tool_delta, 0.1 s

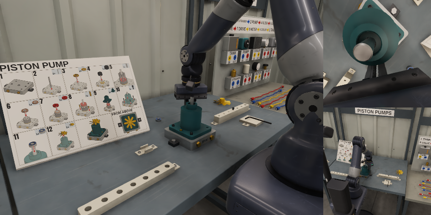R 107 296 719, 0 100 0, -99 0 -12, 8. Base. Camera 352, 0 34 94, 100 -1 0

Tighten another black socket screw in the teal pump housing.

R500498500500500555492 B500500500
